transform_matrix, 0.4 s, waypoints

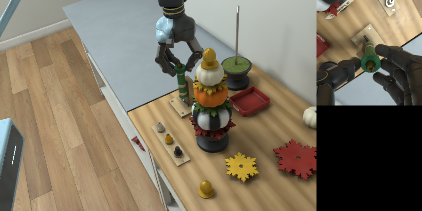R 630 425 181, 0 0 -100, -89 46 0, 33, tips 0 -27 176, 30 18 176, 0 30 179, -30 19 177. Camera 479 -327 730, 5 73 -68, 97 -21 -15
matrix: -0.459 -0.888 -0.001 0.630 -0.888 0.459 -0.001 0.425 0.001 0.001 -1.000 0.181; gripper: 0.033; thumb: 0.000 -0.027 0.176; index: 0.030 0.018 0.176; middle: 0.000 0.030 0.179; ring: -0.030 0.019 0.177

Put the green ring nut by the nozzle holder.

matrix: 0.316 -0.949 -0.006 0.630 -0.949 -0.316 0.002 0.427 -0.003 0.005 -1.000 0.183; gripper: 0.018; thumb: 0.000 -0.017 0.172; middle: 0.000 0.020 0.176
